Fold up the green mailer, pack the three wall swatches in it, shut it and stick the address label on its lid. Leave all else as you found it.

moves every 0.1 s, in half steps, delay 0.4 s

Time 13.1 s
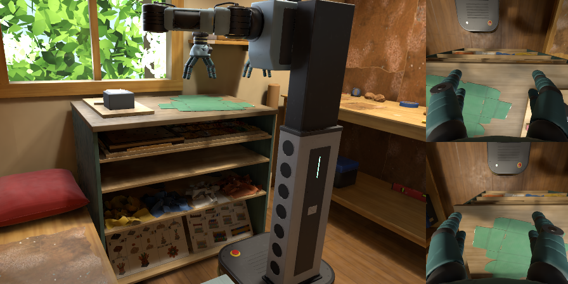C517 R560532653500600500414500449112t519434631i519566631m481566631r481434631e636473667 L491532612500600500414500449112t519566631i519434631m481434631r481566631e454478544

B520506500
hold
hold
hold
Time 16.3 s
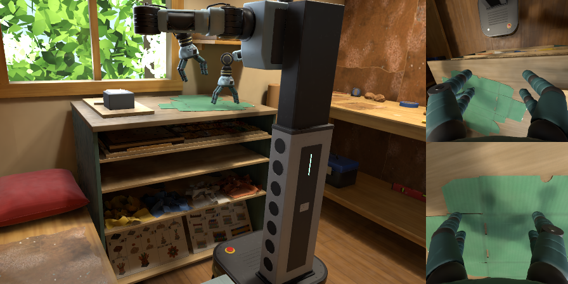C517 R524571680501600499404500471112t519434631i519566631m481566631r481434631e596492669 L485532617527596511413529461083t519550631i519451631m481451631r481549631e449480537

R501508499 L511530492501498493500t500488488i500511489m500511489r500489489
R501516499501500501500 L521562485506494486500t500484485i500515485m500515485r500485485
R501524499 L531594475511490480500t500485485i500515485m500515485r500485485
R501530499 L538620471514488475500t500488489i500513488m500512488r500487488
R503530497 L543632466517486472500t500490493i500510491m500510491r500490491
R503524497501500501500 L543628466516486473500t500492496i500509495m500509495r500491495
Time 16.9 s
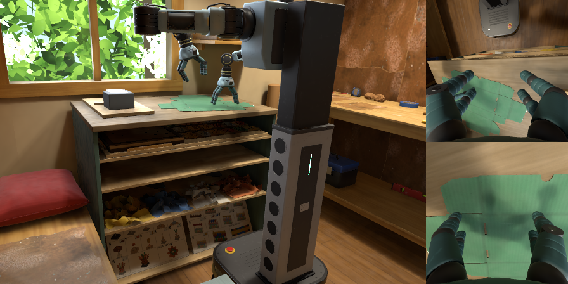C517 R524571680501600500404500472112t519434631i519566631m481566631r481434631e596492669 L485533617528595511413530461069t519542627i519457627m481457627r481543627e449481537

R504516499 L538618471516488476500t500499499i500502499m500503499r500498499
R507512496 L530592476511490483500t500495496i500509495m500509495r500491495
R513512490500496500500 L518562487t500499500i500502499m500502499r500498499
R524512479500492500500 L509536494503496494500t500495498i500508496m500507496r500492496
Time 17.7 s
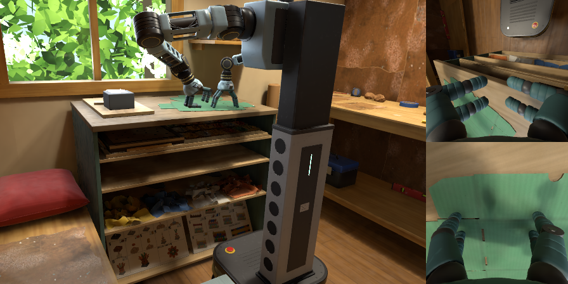C517 R524576679499600501404500471112t518433631i519567631m481566631r481434631e595495668 L496566609548584527428555458024t519520608i519480608m481480608r481520608e451489527

R566512433499478499500m500499501e551494512 L503510500
R564512434499478499500e545498509 L503510500
R561512434497478500500t501501501m500498501e544498507 L503510500
R554512441497480500500 L503510500
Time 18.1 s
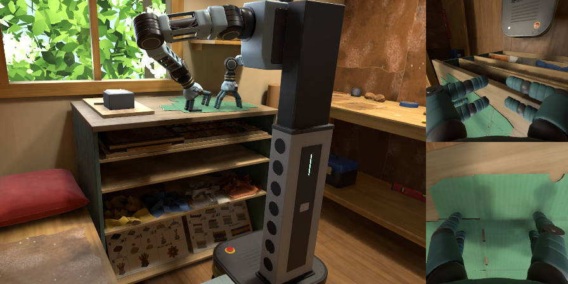C517 R529576673499600501407500463112t518434631i519567631m481567631r481434631e601494670 L496569609549583528429556457024t519520608i519480609m481480609r481520608e451490528

R544514454497484500500i500497501 L503510500
R533514468499488499500t501501500 L503510500
L503512500
L503510500
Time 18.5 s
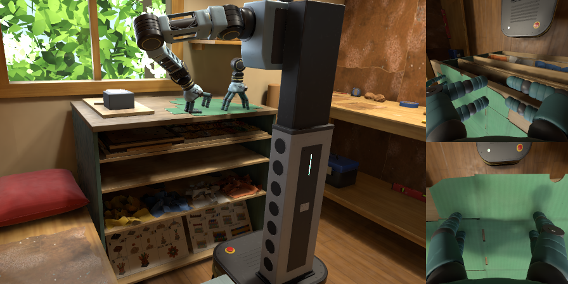C517 R538576664499600502412500453112t518434631i519567631m481567631r481434631e609492672 L496571609549583528429556457025t519521609i519480609m481480609r481520609e451490528

Rr500501500 L503508500
Rt501502501i500497502r500501501
L503502500
Ri500496502m500497501
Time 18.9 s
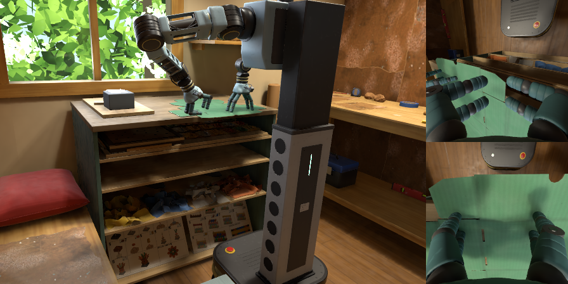C517 R543576658499600501416500446112t518433631i519567631m481567631r481433631e612491672 L496573609549583528429556457025t519521609i519480609m481480609r481520609e451491529

Rr500502501
Rm500497500
hold
Ri500496501r500502500 L504500499
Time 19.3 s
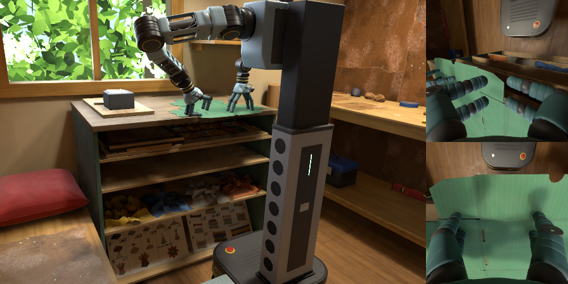C517 R543576658499600501416500446112t518434631i519567631m481567631r481434631e613491673 L496574609549583528429556457025t519521609i519480609m481480609r481520609e451491529

Ri500495501m500497501 L510510499501498499500
L514520497506494494500
L516536499509494489500e500510508
Rt502502501i500495502m500497502 L516544502511496486500
L520538509509498489500
Rr500502501 L525522514
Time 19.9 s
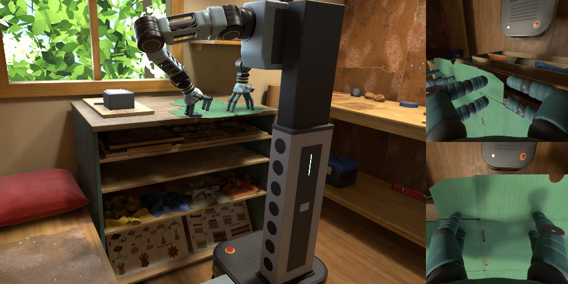C517 R543576658500600501416500446112t518434631i519567631m481566630r481434631e613491672 L497575609549583529429557457025t519521609i519480609m481480609r481520609e451492529

L531500517500498500500
L532478519499498504500
L531456517494500508500
Ri500494502 L531440517494500511500
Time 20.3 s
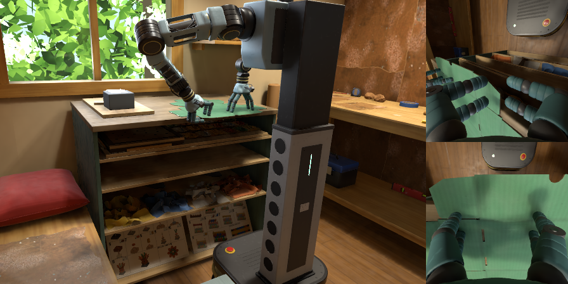C517 R543576658500600501416500446112t519434631i519567630m481566631r481434631e613491672 L499581610554577534435563459025t519521609i519480609m481480609r481520609e451494531

Ri500494502 L539432529494500511500
Ri500494503 L552432539494500508500
Rr500503502 L569446550
Rt501503500 L582464554
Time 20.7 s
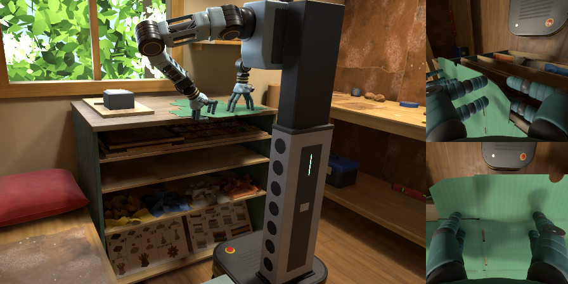C517 R543576658499600501416500446112t519434631i519567631m481566631r481434631e613491672 L504578613552579533433561458025t519521609i519480609m481480609r481521609e451495534

L587494554r500498500e506526592
L584520552
Rr500503501 L572544542
L553554532
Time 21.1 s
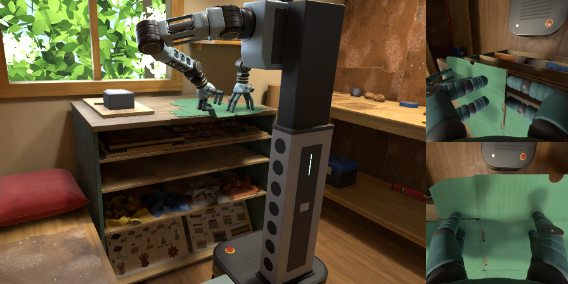C517 R543576658499600501416500446112t519434631i519566631m481566631r481433631e613491672 L511568619548582530431557456025t519521609i519480609m481480609r481522609e450494539

L531542517
Rt500502502 L511518506
Ri500493503 L489482491
L470454479
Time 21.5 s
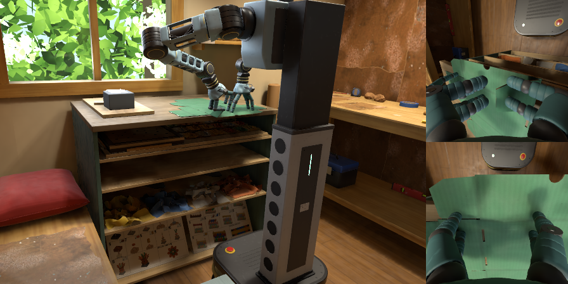C517 R543576658499600501416500446112t519434630i519567631m481566631r481434631e613491672 L524571627548582530431557456025t519521609i519480609m481480609r481520609e452499553

Rt500502501i500493502 L449446466
R507510496 L434452456r500501500
R507494496i500493502 L425464453
R507478496t500507500i500490501m500492501r500508500 L425468453
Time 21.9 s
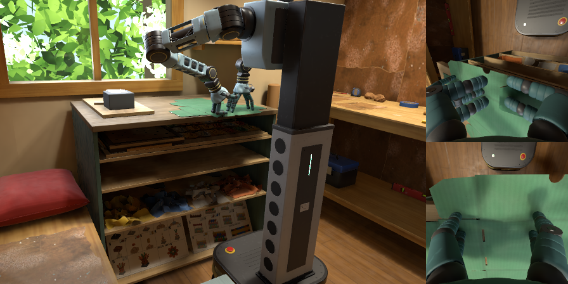C517 R543576658499600501416500446112t519434631i519567631m481566631r481434631e613491672 L525574627548582530431557456025t519521609i519480609m481480609r481519609e453502557

R503470503t500512500i500487500m500488500r500512500 L442466461
R493470515m500489499 L458462474
R473480546t500510499i500491499m500491499r500510499 L465470498500504503500
R451492582t500509499i500491499m500490499r500510499 L456484527499508504500
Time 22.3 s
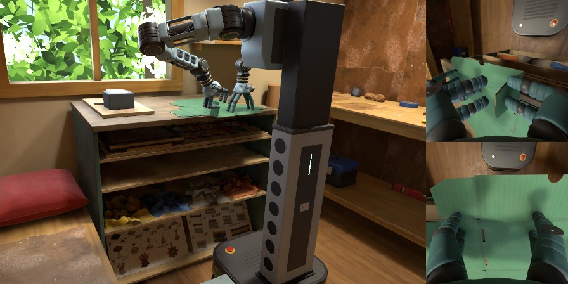C517 R543576657500600501416500446112t519435631i519565632m481566631r481434632e613491673 L515566621548582531431557456025t519521609i519480609m481480609r481520609e450495545

R433500614t500509501i500486501m500486501r500514501 L434494559496516510500
R421504631t500504500i500497500m500496500r500503500e424510485 L414500584494522511500e495500578
R417506638t500508500i500490500m500490500r500510500e404514477 L402506600494526514500
R418504636t500500499i500502499m500502499r500498499 L397514604496528516500
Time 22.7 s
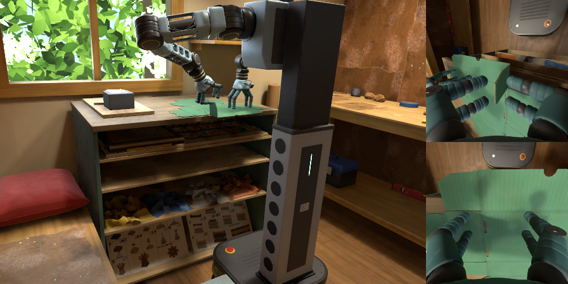C517 R542571661500600501416500446087t519449631i519551631m481552631r481448631e613490673 L507561617548582530430557456025t519521609i519480609m481480609r481520609e450490536

R433504614t500498500 L400530604494528517500
R450502586503502503500m500504500 L402546602494528517500
R473502549i500503500r500498500 L404558600494526517500
R488500525 L407562597496526518500
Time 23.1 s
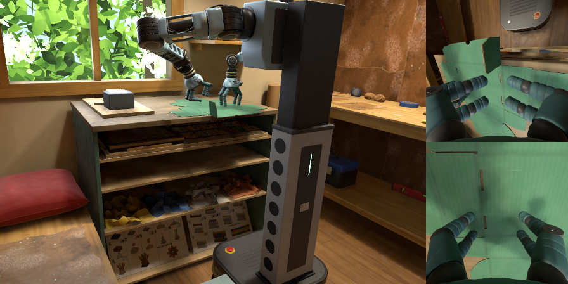C517 R529572682501600500416500446068t519457631i519542632m481542631r481457632e602491671 L493562630546586522422551464025t519521609i519480609m481480609r481520609e449490545

L423554581497522517500
L441544563497518514500
L466528536
L483514517
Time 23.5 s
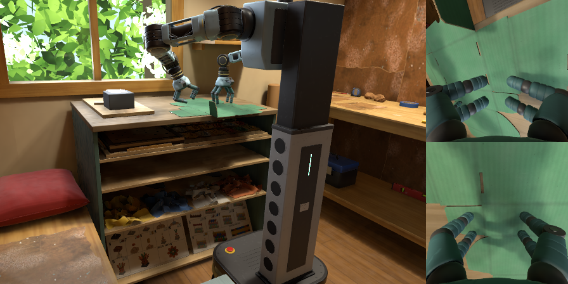C517 R520573695500600500416500446075t519454631i519545631m481546631r481454631e588494665 L476569646542590512414544475025t519521609i519480609m481480609r481520609e453494564

R503504497
R501508496
R503518497
R503524497
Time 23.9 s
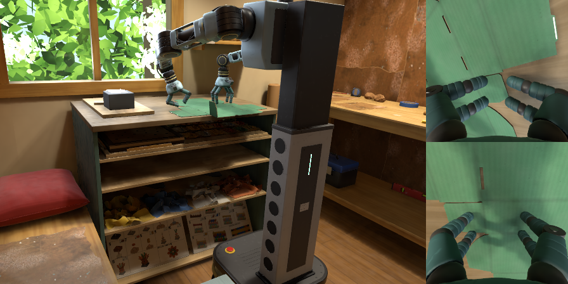C517 R520573696499600501416500446076t519454631i519546631m481546631r481454631e587495664 L467575656538592506409539483025t519521609i519480609m481480609r481520609e462499581

R504524499
R503518497
hold
Rt500501500
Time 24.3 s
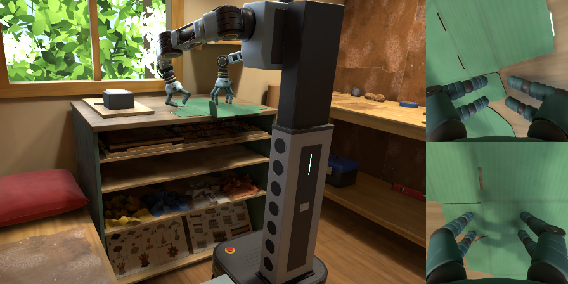C517 R520575696499600501416500446076t519454631i519546631m481546631r481454631e587495664 L466576657537593507409538483025t519521609i519480609m481480609r481520609e463499582

R504518499
hold
hold
hold
